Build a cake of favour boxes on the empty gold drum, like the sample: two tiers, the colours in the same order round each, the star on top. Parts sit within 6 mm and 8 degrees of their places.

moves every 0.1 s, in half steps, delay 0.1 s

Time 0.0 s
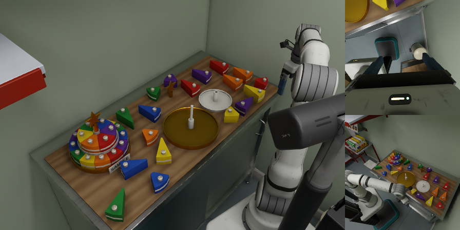C543 R618686492500600501583499555110e589615404

hold
B501500494
B503500480
B505500459
R502500500 B507500439
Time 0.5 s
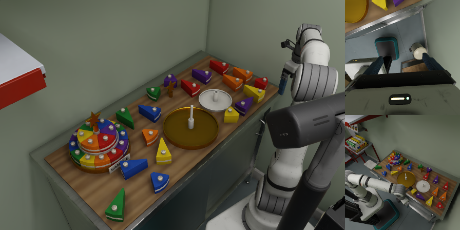C543 R619686492500600501584499554110e589615405

R504500499 B509499425
B509499420
B508499426
B505499441
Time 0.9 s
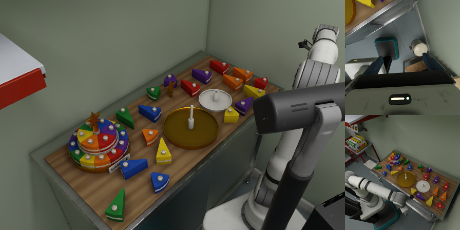C543 R635686490500600500591500541110e591615408

hold
R498500500 B503498488
R496500501 B507498511
B512498534
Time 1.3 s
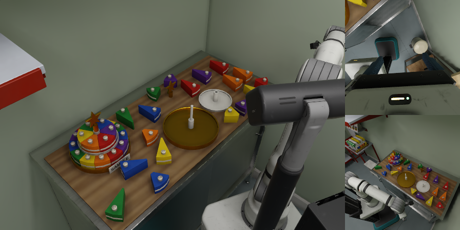C543 R641686488500600501594500535110e593615409

B516499559
R498500500 B520499580
B522500596
R496500503 B523501606
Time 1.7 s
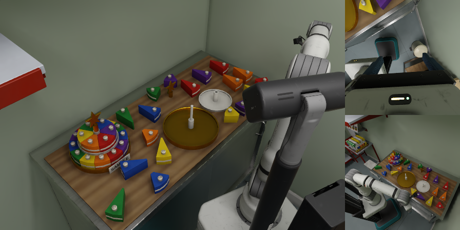C543 R626686499500600501590500544110e588615415

B523501610
R500500500 B523503609
B520503603
B516503591
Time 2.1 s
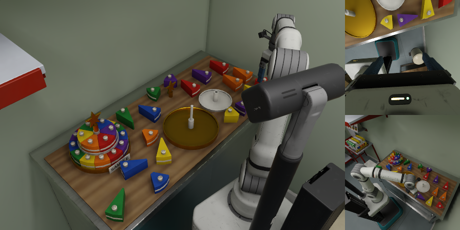C543 R598686513500600501579499561110e578615423

B513506570
R498500498 B508507543
R500500500
R512500498
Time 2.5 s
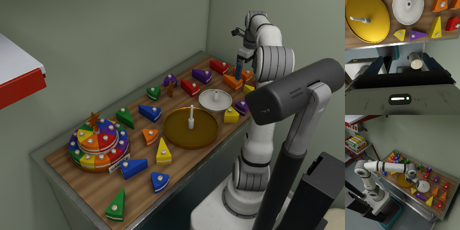C543 R578686519501600501570499572110e570615427

hold
R498500500
hold
hold
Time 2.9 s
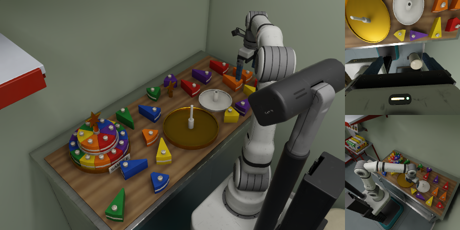C543 R579686519500600501569499572110e570615427

hold
hold
hold
hold
R503500506500498500460 B500500500
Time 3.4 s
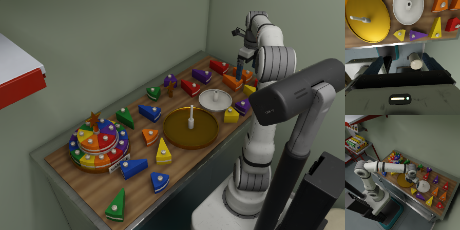C543 R579686519500600501569499572110e570615427

R506506515500496500460
R515522534500492500460
R524540551500488500460
R529562560498486500460
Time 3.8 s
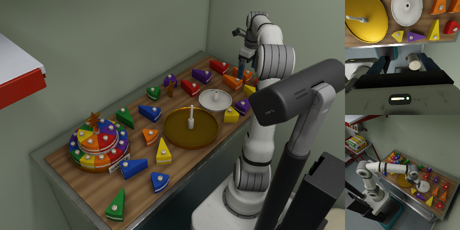C543 R581689523500600501566499575095e571616430

R527578559500486500460
R520588540500490500460
R511590521500494500463
R503590508
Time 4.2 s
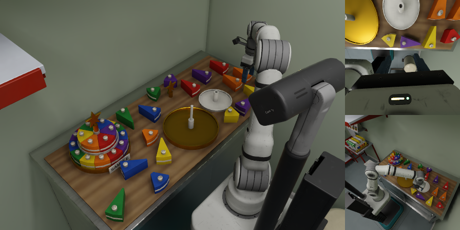C543 R586706534500600500560500580059e574620445

R500588502
R500588498
R500586498
R500574500
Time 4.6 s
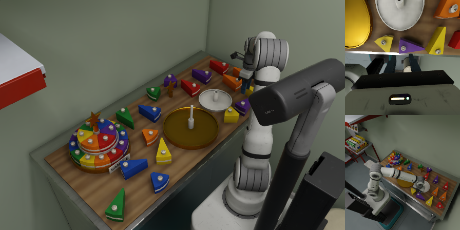C543 R586725534500600500559500581036e575623452

R500556500
R500530500
R500512498
R500502500
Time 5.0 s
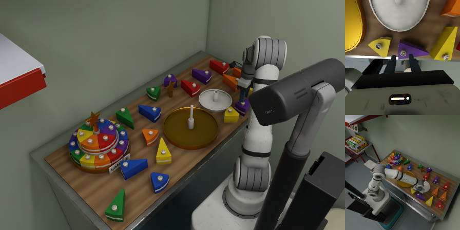C543 R586735534500600500559500581036e575626457

R500502500
hold
hold
hold
R500512502502500500500
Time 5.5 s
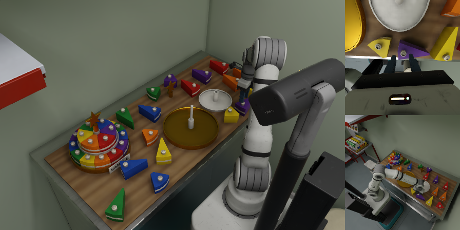C543 R586735534500600500559500581036e576626457

R503526504
R503536504
R502536502500500500493
R500528502
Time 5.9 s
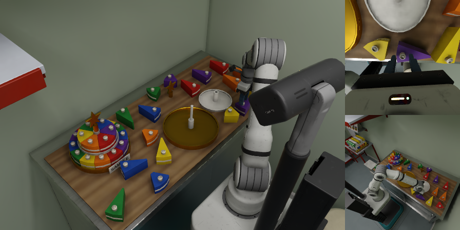C543 R586741535500600501559500581036e576627459

R500516500
hold
hold
R500500500500500500487
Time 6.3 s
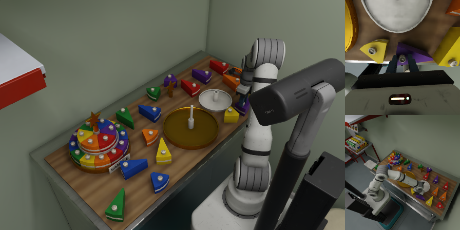C543 R587744535500600501559499581029e576629462

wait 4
R500500500500500500497
hold
hold
R500492500500500500497
R498482500
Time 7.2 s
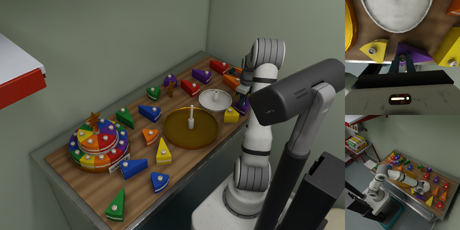C543 R587744535500600501559499581018e576629462

R496460499502502500500
R487438496502504500500
R465420493500510500500
R440420493500516500500
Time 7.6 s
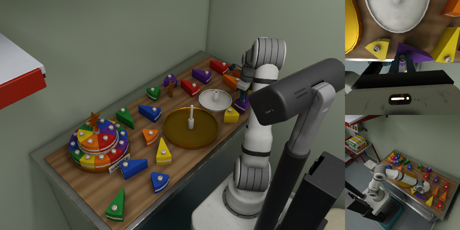C543 R585736535500600501560499580018e575626457

R416438494500524500500
R400460496498528500500
R391480500498532500500
R387494504500532500500
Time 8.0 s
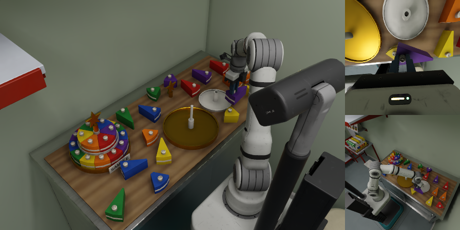C543 R569723533500600501572499569018e569622450

R386500506500532500500
R386500506500534502500
R385500505500534502500
R387500500500532502500
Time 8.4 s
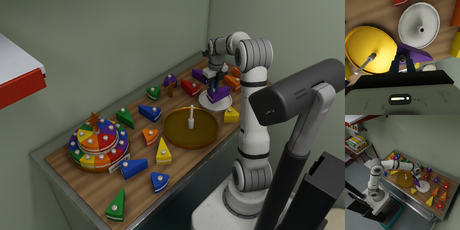C543 R545722534501600501586499550018e561623452

R387500490500532500500
R388500482500534500500
R392498469500534502500
R399500456500532502500
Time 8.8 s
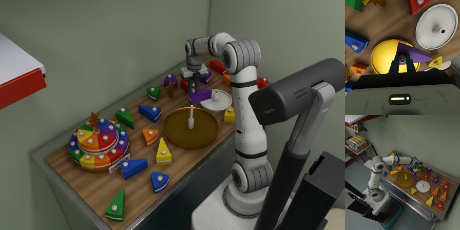C543 R522722532501600501596499528018e552625453

R407500443500532500500
R416500433500532500500
R434500435500528502500
R453498442500522502500
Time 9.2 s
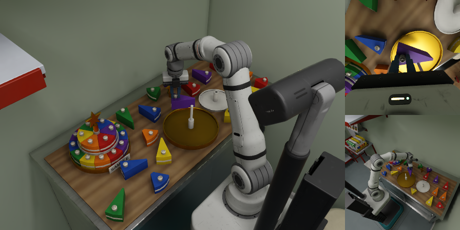C543 R502722521501600501600499505018e545625449

R472498462500514500500
R485502480500506500500
R495510495
R500516500
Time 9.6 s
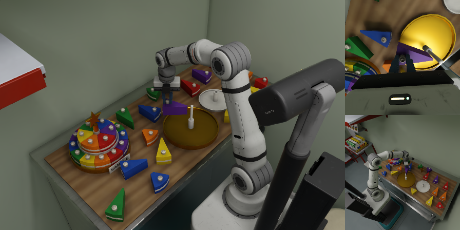C543 R495722513501600501600499494018e543623444

R502514500
R500508500
hold
R500502500
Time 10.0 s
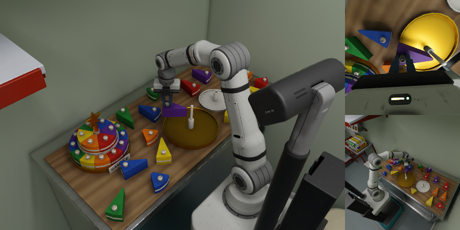C543 R495725512501600501600500494018e543624445

hold
R502500500
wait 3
R500498500
hold
hold
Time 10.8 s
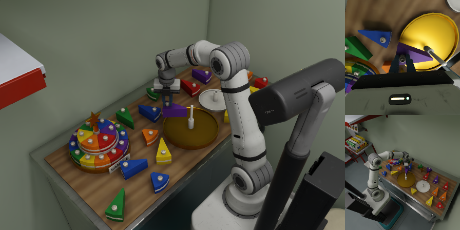C543 R495725512500600501600500494018e543624445

hold
R500506498500502500500
R500514498500504502500
R502526498
R504534499
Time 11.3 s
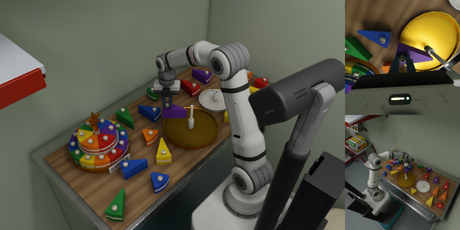C543 R495727512500600501600500493018e543624445

R506536499
R508534497
R508530497
R506526497
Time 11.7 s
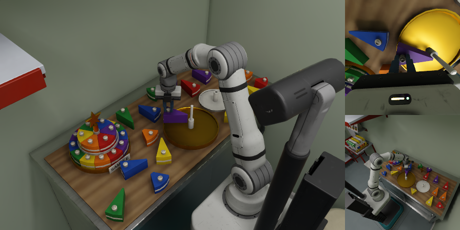C543 R496735512500600501600500493018e542625448

R504526499
R502524500
R500516500
R500508500
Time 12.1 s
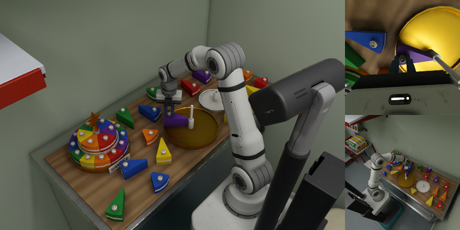C543 R497740512500600501600500493018e540627450

hold
hold
hold
R500500498500500500508
hold
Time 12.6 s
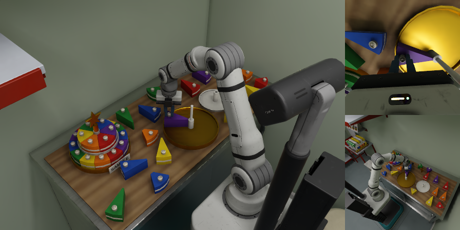C543 R497741512500600501600500493018e540627450

R500500500
hold
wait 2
R500490500
R502478500
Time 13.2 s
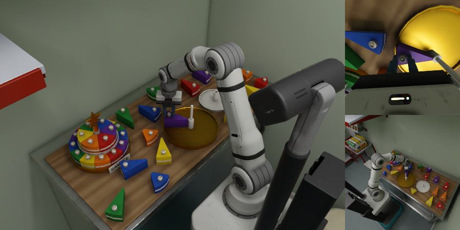C543 R497741512500600501600500493026e540627450

R505466505498504500500
R512462514496510501509
R528474540494528501500
R548490566492546501500
